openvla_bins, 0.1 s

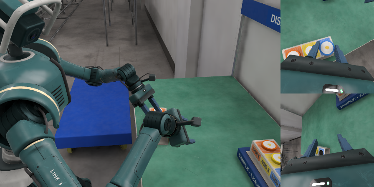R 162 127 860, 55 22 80, 24 88 -41, 66. L 62 86 1037, 57 82 6, -53 42 -74, 48. Base. Camera 704, -2 -87 -49

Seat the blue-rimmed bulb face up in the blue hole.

128 128 128 128 128 128 153 130 137 131 128 128 128 94 128 128 128
